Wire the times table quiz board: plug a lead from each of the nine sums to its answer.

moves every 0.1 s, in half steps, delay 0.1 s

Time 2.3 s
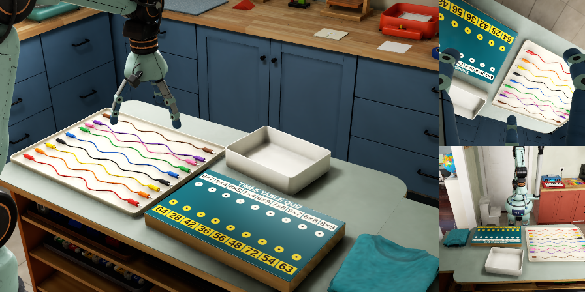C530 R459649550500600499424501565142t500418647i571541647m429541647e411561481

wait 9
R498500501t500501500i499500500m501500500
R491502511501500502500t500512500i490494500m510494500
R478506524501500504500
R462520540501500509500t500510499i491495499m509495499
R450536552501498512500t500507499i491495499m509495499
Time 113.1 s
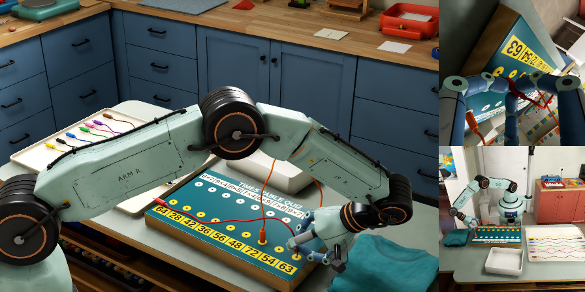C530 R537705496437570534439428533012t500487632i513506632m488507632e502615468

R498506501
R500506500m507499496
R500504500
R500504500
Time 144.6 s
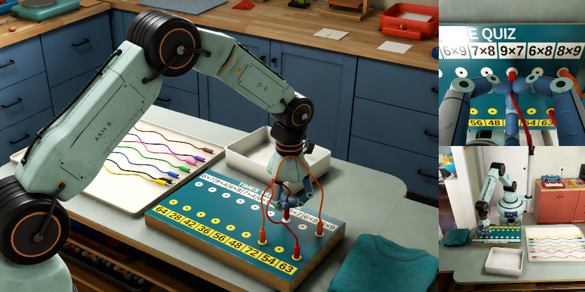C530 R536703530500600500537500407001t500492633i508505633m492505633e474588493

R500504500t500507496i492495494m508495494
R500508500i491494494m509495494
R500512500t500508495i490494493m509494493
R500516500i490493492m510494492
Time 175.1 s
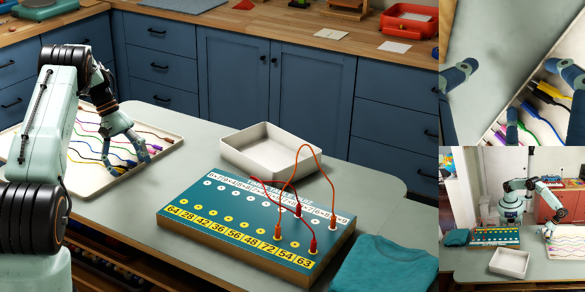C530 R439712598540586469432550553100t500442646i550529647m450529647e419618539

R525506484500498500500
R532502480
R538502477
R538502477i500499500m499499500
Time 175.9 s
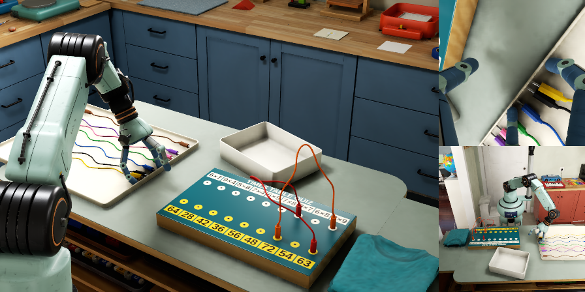C530 R453713590540587470431550552101t500442646i550529646m449530647e426611536

R539500479
R539500479
R540500476m500498500
R538500477
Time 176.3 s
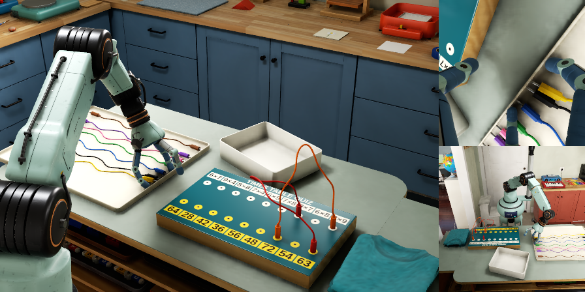C530 R463713585540587470430550552100t500442646i550529646m449530646e431606533

R532500480500498500500
R530500484m501498500
R523500488
R513500491
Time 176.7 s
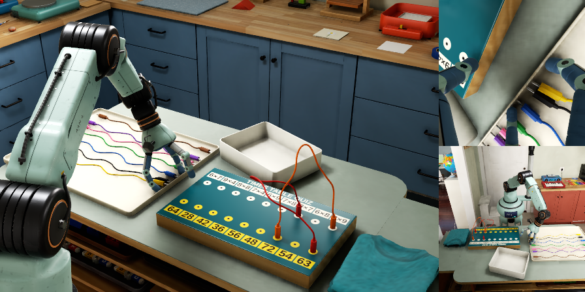C530 R469713582540587471430550551100t500442646i550529646m449529646e434604531

Rm501498500
hold
hold
R499498503
R499492503502502499500
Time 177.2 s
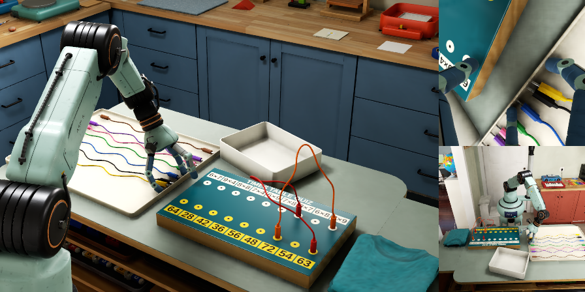C530 R470713581540587471430550551100t500442646i550529646m450529646e435604531

R496480502506512499500
R495466503513524500500t500506500i495497500m506497500
R498454496522538499500t500512500i489494500m511494500
R501446488531554499500i489494500m511495499
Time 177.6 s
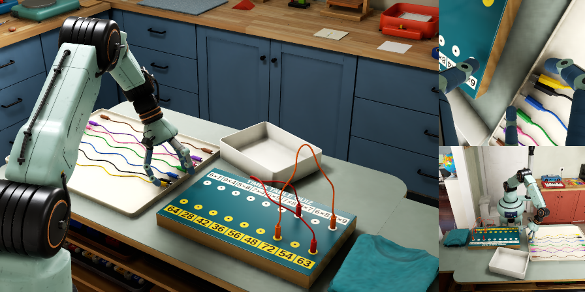C530 R469708581537589472438546563093t500445646i548528646m453526646e435601529

R505444472537570501500t500507500i489494496m511494495
R511444453540584503500t500509494i490494491m511494490
R518452433540590506500t500511490i488493487m511494488
R523458420534590509500t500512488i494496492m504498494
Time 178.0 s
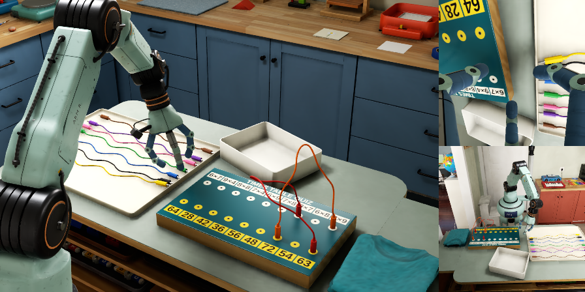C530 R471696574524596482483522596061t500459643i533519640m468518639e438587518

R523462412531590511500t500506494i496498495m503498496
R523466412525588514500t500501499i498499498m502499498
R528474421519574515500t500499500
R533480430514562513500t500501498
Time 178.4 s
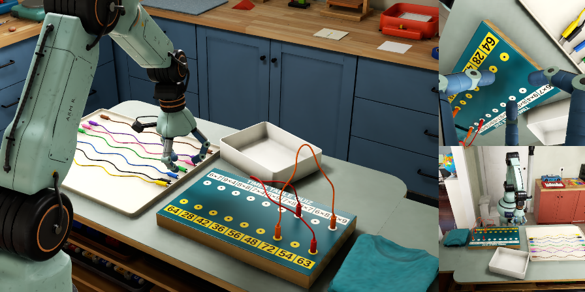C530 R476687554505600496553501585048t500466636i527516633m473515633e442570495

R531488447507542510500t500503498i499499499m501499499
R528494460504526507500i495497498m505497498
R521500475502512504500t500501500i499500500m500500499
R516502487t500501499i498499499m502499499
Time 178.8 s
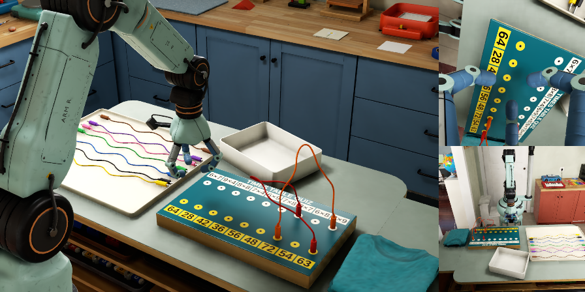C530 R482686545499600500570500571042t500469634i524514632m476514632e443567489

R509502495i502501501m498501501
hold
Ri502501501m498501501
hold
R500498500t500503500i496498500m504498500
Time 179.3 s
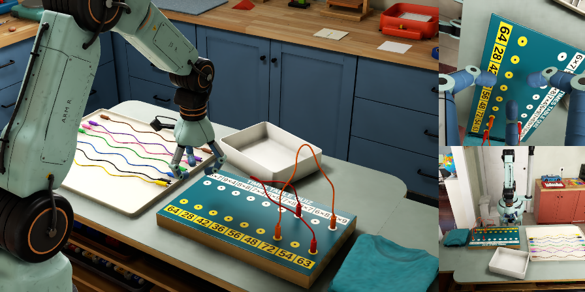C530 R483686544499600500570501571044t500469633i526515633m474515632e444567489

R503484496
R506464494t500502500i499500500m501500500
R509438491t500506498i494496497m506497497
R516416487500496500500t500503500i499499500m501499500
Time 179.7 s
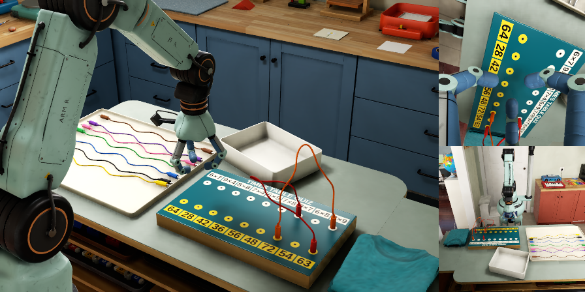C530 R484680543499600500570501571038t500472633i523513633m477514632e442566487

R526414477500484500500t500504498i493496497m507496497
R539424467499468498500t500498501i501501501m499500501
R553444455499448498500t500499501i502501501
R564466445500432500500m497502502
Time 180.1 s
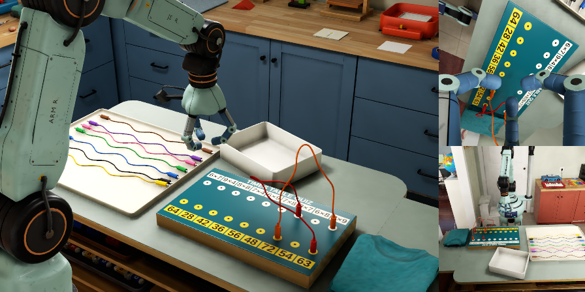C530 R493662535500600500551500586031t500475632i520512632m480511631e438561477

R568476441500424500500
R568482441499422498500
R570486444499420498500
R570490449499420498500
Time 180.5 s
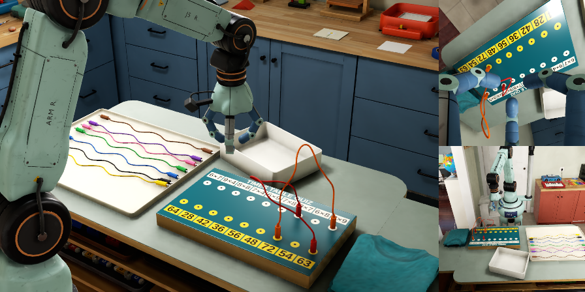C530 R506657524499600501503499600034t500475633i522512632m479513632e440561475

R574496451500418496500
R576500455498418496500
R577502458499416498500
R580504463499414498500
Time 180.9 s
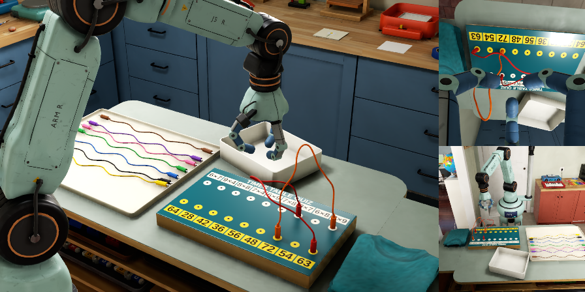C530 R523657513500600500444499583034t500475633i522512632m479513632e448564475

R582506463499414498500
R582510463501414497500
R572522466501424497500
R558536473499438498500
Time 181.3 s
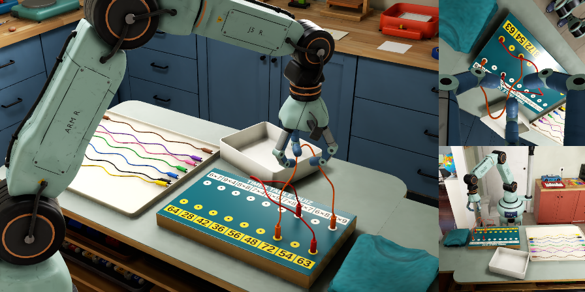C530 R541659505499600501406499533034t500475633i522512632m479513632e460570476

R535556485499460498500
R517576493499482498500
R504584498
R500584500
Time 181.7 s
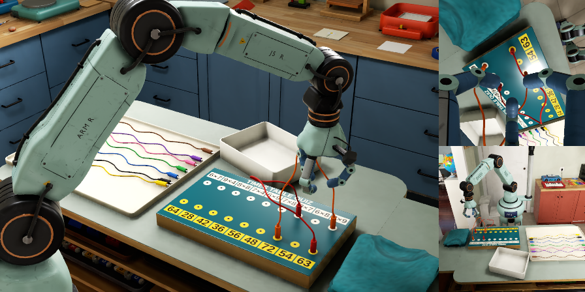C530 R548673501499600500400499508034t500475633i522512632m479513632e469576476

R500578500
R500574500
R500560500
R500550500
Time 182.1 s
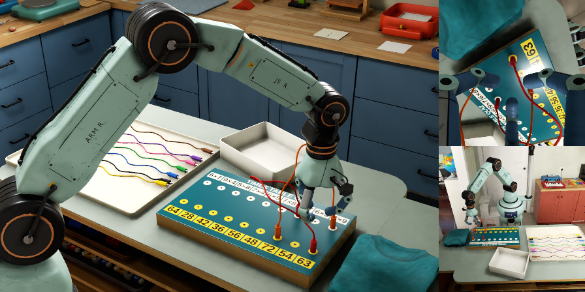C530 R548690502499600500400499508034t500475633i522512632m479513632e475581478

R500536500
R498522501
R498510501
hold
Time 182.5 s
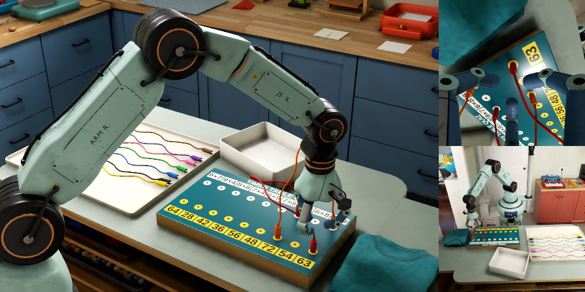C530 R547697502500600500400500508034t500475633i522512632m479513632e478584480

hold
hold
R500510496t500503499i498499499m502499499
R501522493t500507497i492496496m508495496
R502532495t500506500i496498500m504497500
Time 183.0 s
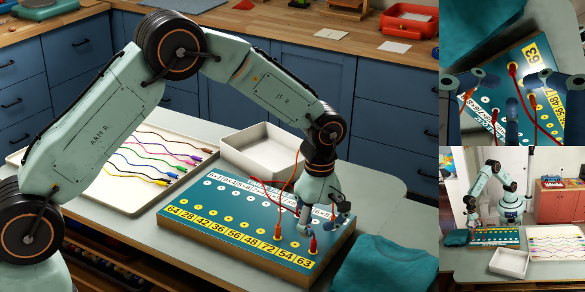C530 R547698501500600500400500508031t500476632i521512632m479512632e478585480

R501534497i497498501m503498501
R500534500i498499502m502499502
R500528500t500499500i499499500m502499500
R500522500t500506497i492495495m509495495
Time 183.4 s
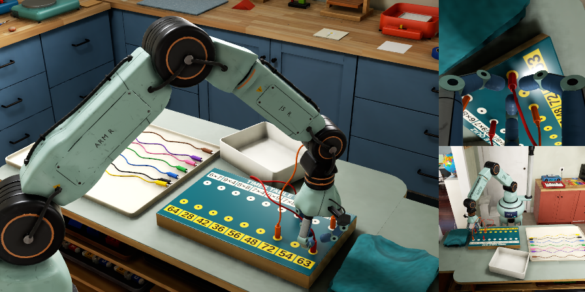C530 R547706501499600500400499508021t500481633i516509632m484509632e481588480

R500518500t500499500i500500501m501500500
R500510500t500504498i494497497m505497497
Rt500499502i503502503m497502503
Ri502501502m497502503
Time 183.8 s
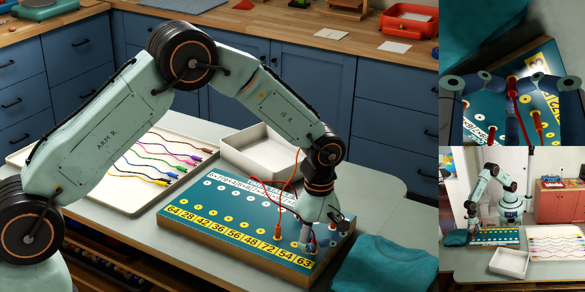C530 R547709501500600500400500508013t500484631i512507630m488507630e482590481

Rt500503501i502501502m497502502
Rt500505501
Rt500505500
Rt500505500
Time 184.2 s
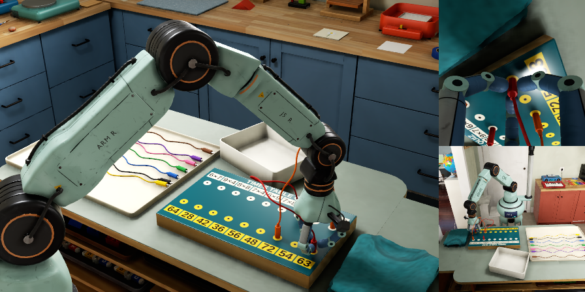C530 R548709501500600500400500508015t500487633i514508632m485509633e482590481

Rt500500499
Rt500504496i493496495m507496495
Rt500511491i484491488m516491488
Rt500517487i478487480m522487480
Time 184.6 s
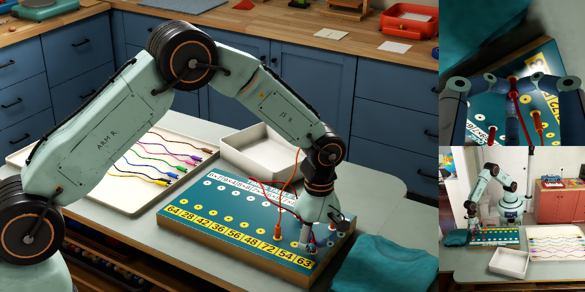C530 R548709501500600500400500508009t500490631i512507631m488507631e482590481

Rt500517486i478488480m522487480
hold
Rm522487479
hold
Ri478488479
hold
hold
R500498500
R500496500
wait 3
R500494500
hold
hold
R500498500t500509493i488493490m512493490
R500502500t500500499i499500500m501500500
Rt500498500i502501500m498501500
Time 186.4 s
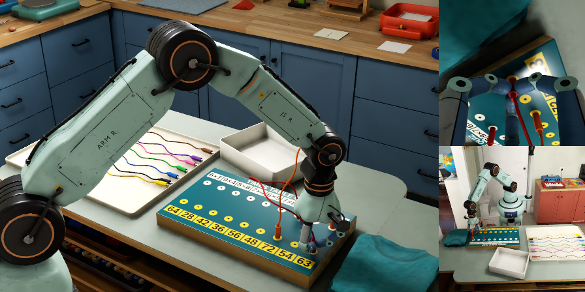C530 R548709501500600500400500508008t500491632i511506631m488507631e482590481

Rt500496500i504502500m496502500
Rt500488500i509505500m491505500
Rt500486501i511507501m489506501
Rt500490501i507504501m494504501
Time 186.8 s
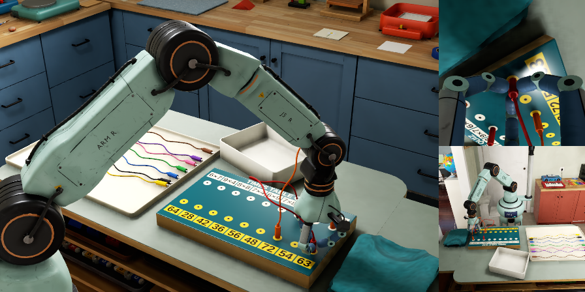C530 R548709501500600500400500508017t500485632i515508631m484509631e483590481

Ri503502501m498501501
hold
R498498501
R498484501
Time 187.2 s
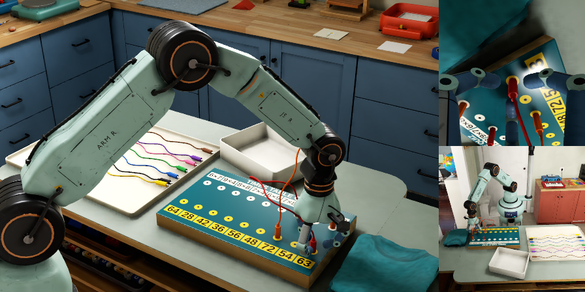C530 R548709501500600500400500508034t500475633i522513632m478512632e483590481

R500462500
R499432498
R499410498
R500396500
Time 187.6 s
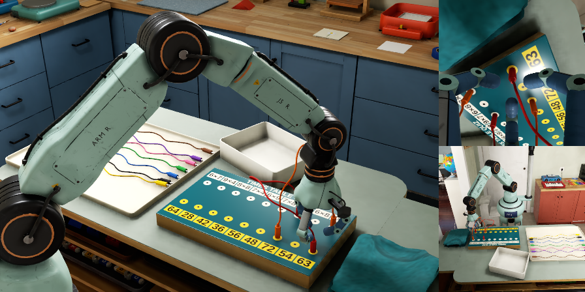C530 R547695500500600500400500508034t500475633i522513632m478512632e477583479

R500390500
R500390500
R500390500
R499392503500502500500
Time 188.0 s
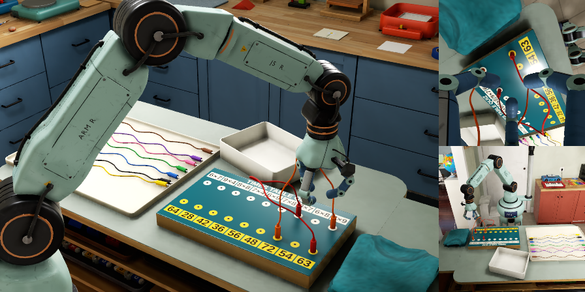C530 R547673500500600500400500509034t500475633i522513632m478512632e471577477

R499400503500508500500
R499420507501528502500
R499446514501552502500
R499472523499576503500
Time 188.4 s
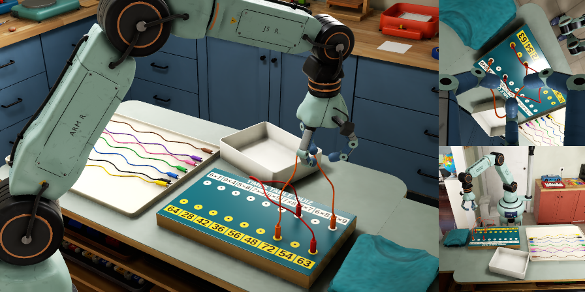C530 R547653502500600501403500524034t500475633i522513632m478512632e465572475

R496492527499592503500
R497500529498600501500
R498500526500600500500
R496500527500600500500
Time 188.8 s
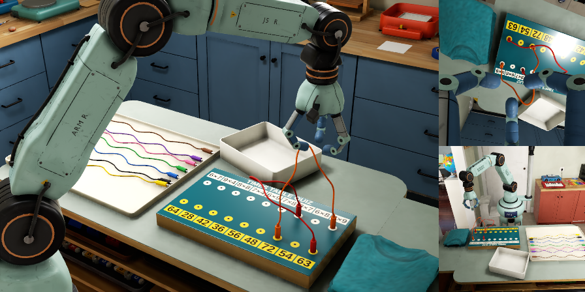C530 R547651507500600500441500580034t500475633i522513632m478512632e465573477

R496500527501598502500
R496502527501598502500
R498502526501600502500
R498500526500598500500
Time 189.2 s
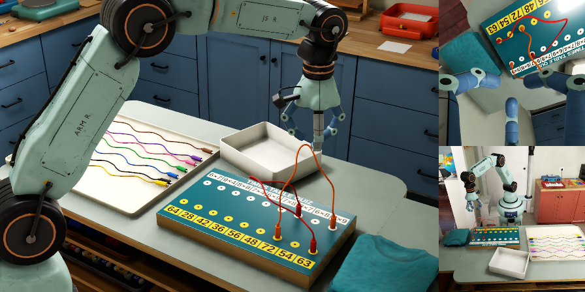C530 R546651513500600500512500599034t500475633i522513632m478512632e466574479

R496500527500598500500
R497500529501600502500
R498500526501600502500
R498500526500598500500
